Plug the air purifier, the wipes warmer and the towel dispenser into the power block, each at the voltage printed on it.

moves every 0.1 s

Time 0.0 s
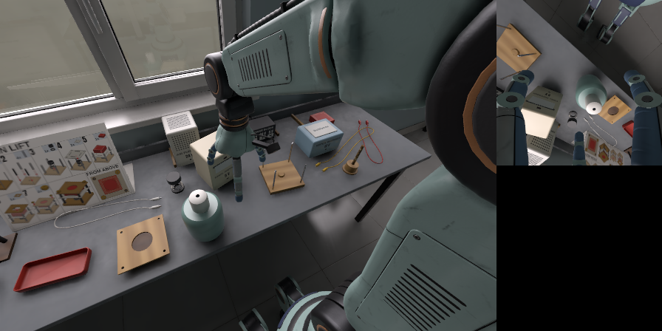C547 R491600338500600499418500443142t500418647i571541647m429541647e537508269

hold
B501498499
B505494497
B510489494
B516484492
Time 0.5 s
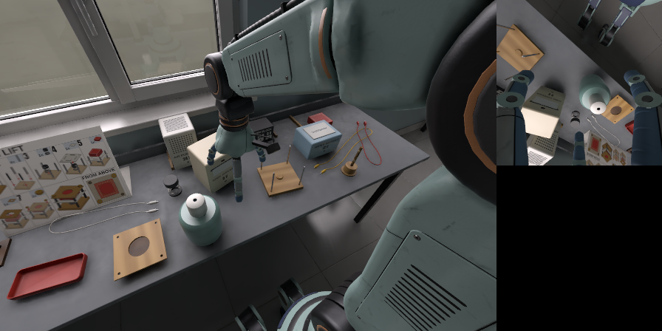C547 R491599338500600500418500443142t500418647i571541647m429541647e536508268

B520479489
B524474487
B527470484
B529467483
B531465482
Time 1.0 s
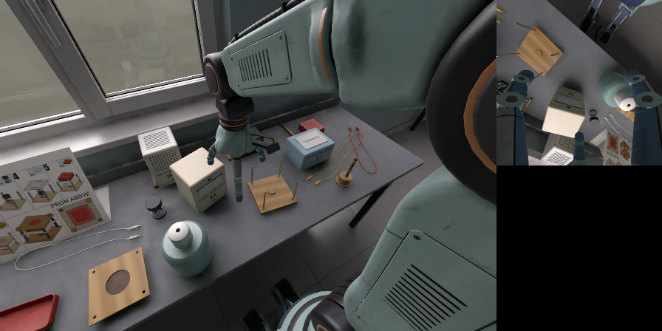C547 R491600338500600499418500443142t500418647i571541647m429541647e537508269

B532464482
B533463481
B532464481
B530466482
B528468484
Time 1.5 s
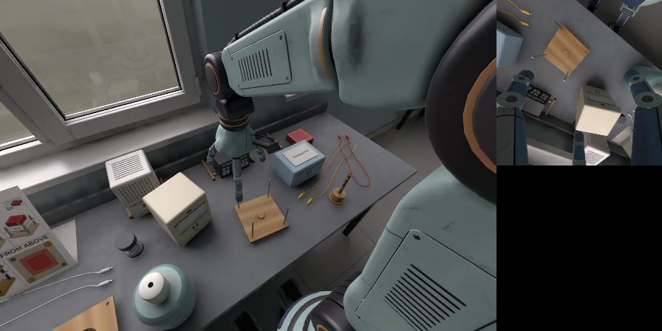C547 R491600338500600499418499443142t500418647i571541647m429541647e536508267

B525472486
B522475487
B519480489
B514485492
B509490495
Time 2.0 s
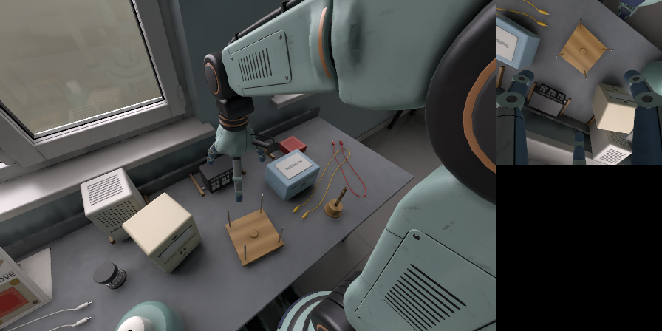C548 R491600338500600499418499443142t500418647i571541647m429541647e536508268

hold
hold
hold
hold
hold
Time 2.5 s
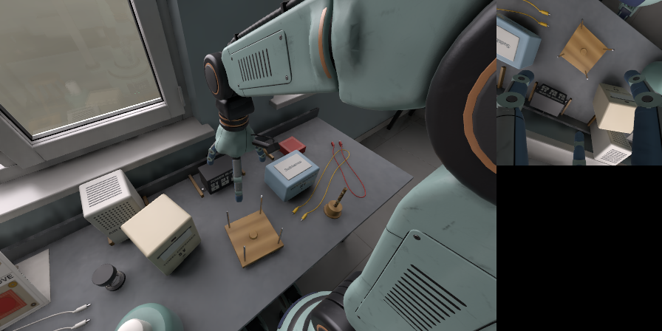C547 R491600338500600499418500443142t500418647i571541647m429541647e537508269

hold
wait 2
Rt500497498i503502498m497502498
Rt500488493i511506494m489506494
Rt500479486i519511487m481511487
Rt500477483i521512484m479512484
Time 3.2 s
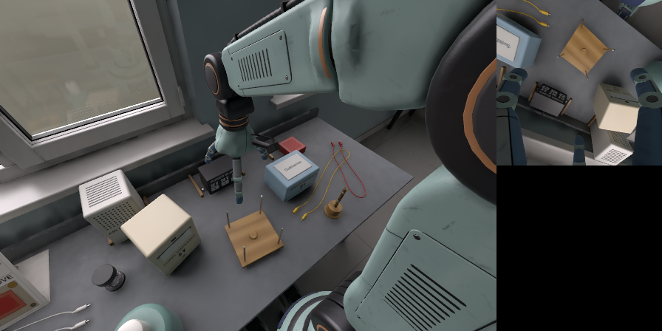C547 R491600338500600499418500443142t500407640i580546642m420546642e537508269

Rt500484487i516509487m484509487
hold
hold
hold
R492503498499499500500
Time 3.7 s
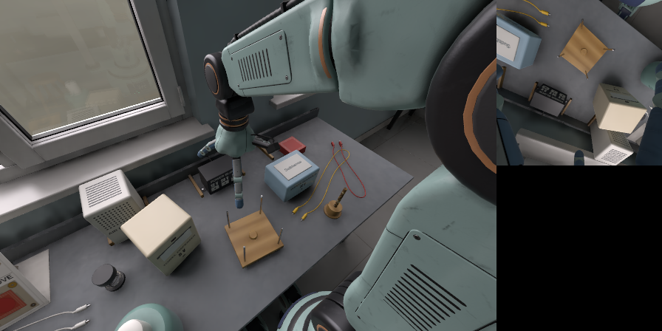C547 R491600338500600499418500443142t500391627i596555629m404555629e537508269

R482506495499497500500
R473508492499496500500
R466510490499495500500
R459512488498494500500
R455515487498493500500
